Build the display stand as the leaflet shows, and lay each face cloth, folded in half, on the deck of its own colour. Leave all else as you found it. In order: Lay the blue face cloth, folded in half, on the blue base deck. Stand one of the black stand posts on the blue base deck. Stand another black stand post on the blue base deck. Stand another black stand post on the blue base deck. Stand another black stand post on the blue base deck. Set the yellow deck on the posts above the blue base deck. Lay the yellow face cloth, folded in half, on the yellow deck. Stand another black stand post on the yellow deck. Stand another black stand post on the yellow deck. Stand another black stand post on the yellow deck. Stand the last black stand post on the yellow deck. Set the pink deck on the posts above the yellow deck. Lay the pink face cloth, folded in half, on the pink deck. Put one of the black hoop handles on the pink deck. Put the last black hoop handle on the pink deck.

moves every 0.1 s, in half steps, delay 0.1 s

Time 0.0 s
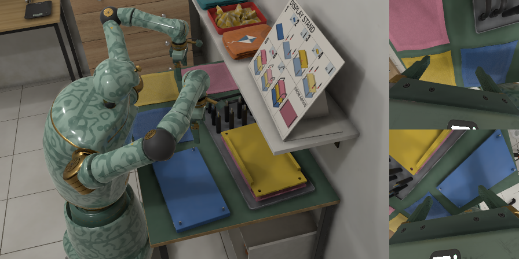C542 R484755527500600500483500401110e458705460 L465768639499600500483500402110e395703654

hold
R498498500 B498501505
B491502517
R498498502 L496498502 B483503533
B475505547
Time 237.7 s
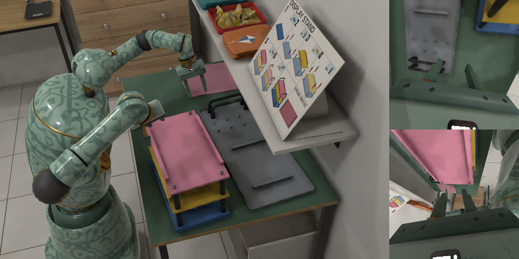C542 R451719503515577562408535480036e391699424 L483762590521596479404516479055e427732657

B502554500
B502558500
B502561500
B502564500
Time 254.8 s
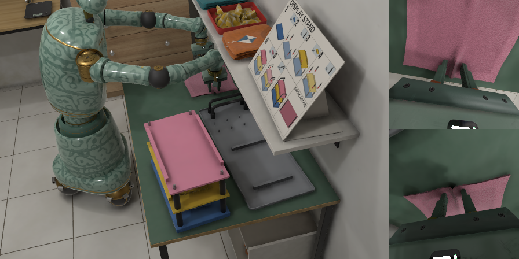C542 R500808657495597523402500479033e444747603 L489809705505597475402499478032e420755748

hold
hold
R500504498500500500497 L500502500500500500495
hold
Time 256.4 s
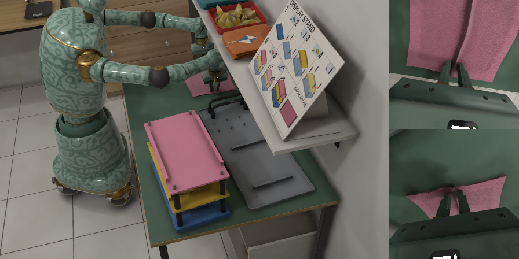C542 R500808657494597524402500479018e444747603 L489809705505597475402499479018e420756748

R500504500500500500497 L500502500500500500497
hold
R498504500498500500497 L500502500500500500497
hold
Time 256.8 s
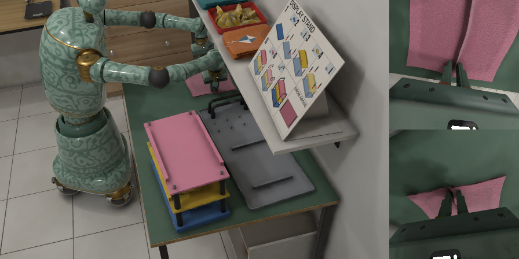C542 R500808657494597524402500479013e444747603 L489809705505597475402499479012e420756748

R500504500500500500500
hold
R500504500500500500497 L498504500500500500497
hold
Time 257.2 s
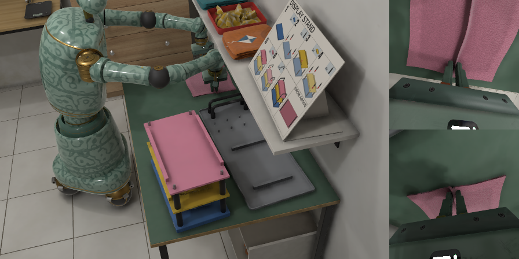C542 R500808657494597524402500479010e444747603 L489809705505597475402499479008e420756748

hold
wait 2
L500504502500500502490
hold
hold
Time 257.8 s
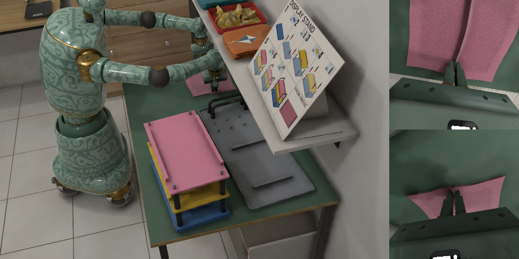C542 R500808657494597523402499479007e444747603 L489809705505597474402499479004e420756747

hold
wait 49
R498502500502500498500 L500502500502500498500
R498500500502500496500 L500500500502500496500
R498496498501500492500 L498494502501500492500
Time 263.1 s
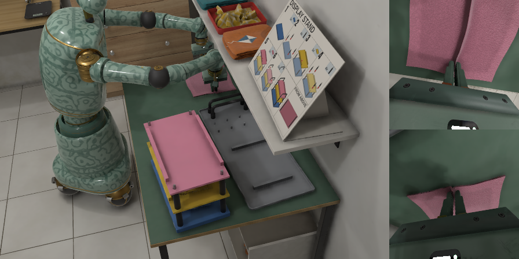C542 R500808657495597524402500479007e444747603 L489809705505597475402500479004e420756748

R498490500503500488490 L498490502503500490500
R498484500504500485500 L498484500504500485500
R496480498504500483500 L496478500504498481500
R494476499504500479500 L494474501504498479500
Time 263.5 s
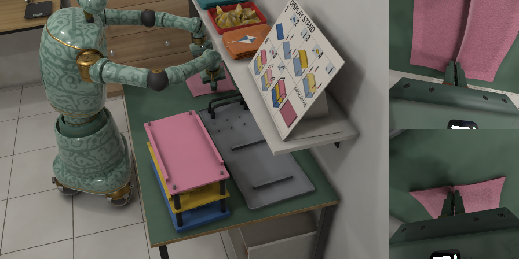C542 R500806657503597526403509479004e442746597 L489807705513596477403508479004e420756754

R492474499504500479500 L494472499504500479500
R492472499506500479500 L492472499505500477500
R494470499505500477500 L492472499505500477500
R492466497504500481500 L490468499504500483500
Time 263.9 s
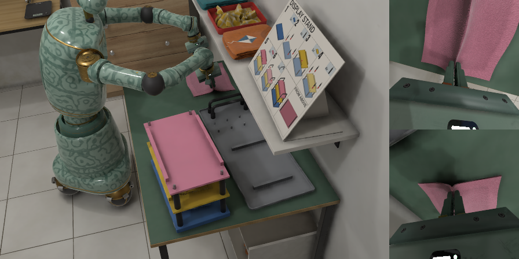C542 R498800657518594529405524479004e438745589 L488801705528594480405524479004e418756763

R490466497503500490500 L490466497503500490500
R490466497501500492500 L490464497501500492500
R488464497501500492500 L488464499501500492500
R486462498 L486464498
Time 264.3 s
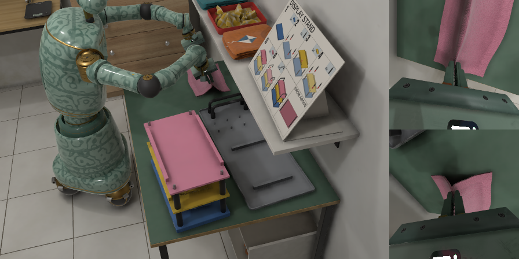C542 R497794657527591531408533480004e435743584 L486795704537591482408533479004e417753767

R482462498 L483462496
R477464497 L479464496
R477462495e491476489 L475464497
R475462495500500502500 L473462495500500502500
